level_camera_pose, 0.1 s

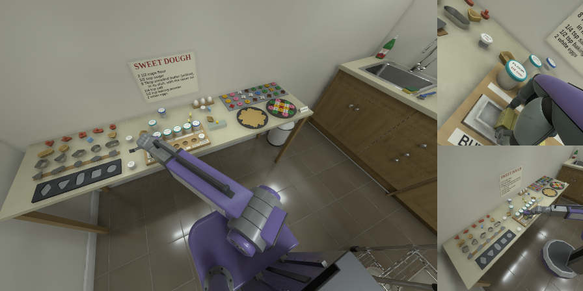R -406 752 530, 0 100 -1, -39 1 92, 12, tips 15 22 122, 15 66 123, 7 32 73, -8 29 66, -17 31 59. Base. Camera 811, 0 80 60, 100 0 0
R398688383500600499461501592012t500500500i500500500m500500500r500500500l500500500 B500500500

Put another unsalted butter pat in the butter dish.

R399688383500600499461501592013t500499500r499500500l501500500
